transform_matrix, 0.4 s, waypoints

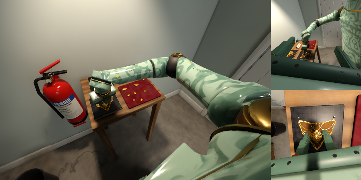R 547 -101 844, 33 3 -94, 8 -100 0, 37. L 358 256 1148, 2 -100 -7, -91 1 -41, 110. Camera 165 -45 1298, 57 -39 -72, -56 -83 0
right matrix: 0.941 0.078 0.330 0.547 0.072 -0.997 0.030 -0.101 0.332 -0.004 -0.943 0.844; gripper: 0.037
left matrix: -0.408 -0.913 0.019 0.358 -0.070 0.011 -0.998 0.256 0.910 -0.408 -0.068 1.148; gripper: 0.110

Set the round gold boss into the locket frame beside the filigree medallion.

right matrix: 0.940 -0.065 0.335 0.534 -0.064 -0.998 -0.015 -0.232 0.335 -0.007 -0.942 0.863
left matrix: -0.408 -0.913 0.019 0.358 -0.070 0.011 -0.998 0.256 0.910 -0.409 -0.068 1.148
